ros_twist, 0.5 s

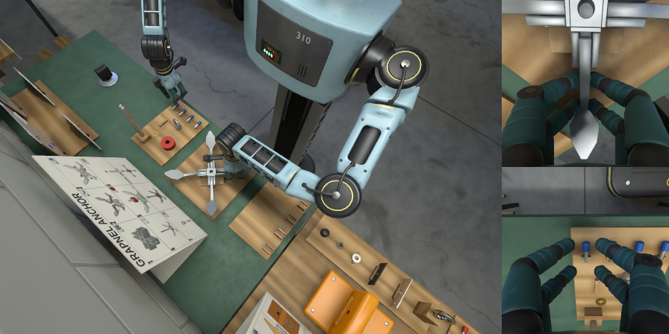R 252 -369 59, 0 0 -100, 2 100 0, 21, tips 19 -19 131, 19 19 131, -19 19 131, -19 -19 131. L 330 -2 32, 0 0 -100, -71 -70 0, 3, tips 18 9 130, 19 -10 130, -19 -10 131, -19 9 131. Base. Camera 561 230 843, -31 -22 -92, -63 77 3

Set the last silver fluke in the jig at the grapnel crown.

right_twist: {linear: {x: 0.000, y: 0.000, z: 0.000}, angular: {x: 0.00, y: 0.00, z: 0.00}}
right_gripper: {position: 0.021}
right_thumb: {thumb_x: 0.000, thumb_y: 0.000, thumb_z: 0.000}
right_index: {index_x: 0.000, index_y: 0.000, index_z: 0.000}
right_middle: {middle_x: 0.000, middle_y: 0.000, middle_z: 0.000}
right_ring: {ring_x: 0.000, ring_y: 0.000, ring_z: 0.000}
left_twist: {linear: {x: 0.003, y: -0.003, z: -0.020}, angular: {x: 0.00, y: 0.00, z: 0.00}}
left_gripper: {position: 0.000}
left_thumb: {thumb_x: 0.000, thumb_y: 0.000, thumb_z: 0.000}
left_index: {index_x: 0.000, index_y: 0.000, index_z: 0.000}
left_middle: {middle_x: 0.000, middle_y: 0.000, middle_z: 0.000}
left_ring: {ring_x: 0.000, ring_y: 0.000, ring_z: 0.000}
cmd_vel: {linear: {x: 0.000, y: 0.000}, angular: {z: 0.000}}
